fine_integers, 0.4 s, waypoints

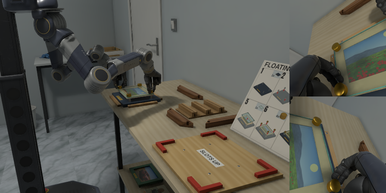R 554 -96 62, 0 0 -100, 66 75 0, 21, tips 14 29 124, 24 65 125, 6 63 126, -10 40 66, -22 39 59. L 429 86 62, 0 0 -100, -97 -25 0, 23, tips 15 -28 124, 23 -67 125, 6 -65 125, -10 -40 65, -21 -39 59. Base. Camera 46 -1469 463, 31 91 -28, 94 -34 -5
55376,-9635,6219,11087,29361,12,2083,1402,2856,12439,2359,6544,12526,621,6335,12560,-975,4027,6626,-2153,3877,5941,42923,8638,6195,24843,-19224,14,2319,1506,-2777,12406,2333,-6672,12513,597,-6521,12517,-990,-4004,6543,-2102,-3944,5912,0,0,0

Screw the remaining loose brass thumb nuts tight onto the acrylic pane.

55203,-9604,6168,20234,24096,-126,233,1771,5350,11588,2156,5132,12137,538,5096,12000,-974,4032,6163,-2053,4035,5480,42841,8548,6221,17089,-26335,-65,391,1666,-4309,11956,2281,-5804,12327,582,-5795,12200,-985,-3997,6007,-2024,-4047,5483,4,7,-1
